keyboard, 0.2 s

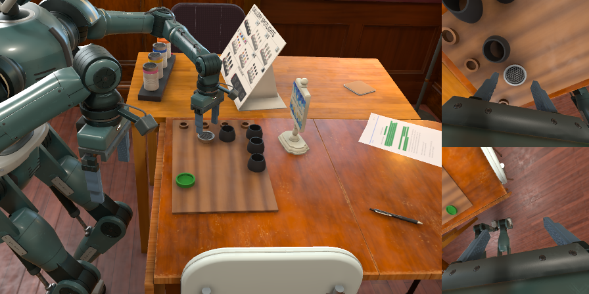R -172 518 628, 1 100 0, -20 0 -98, 110. L -4 769 1197, 1 100 0, -60 1 -80, 67. Base. Camera 838, 3 58 81, 100 -5 0

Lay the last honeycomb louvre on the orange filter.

L> a1 f5 w1
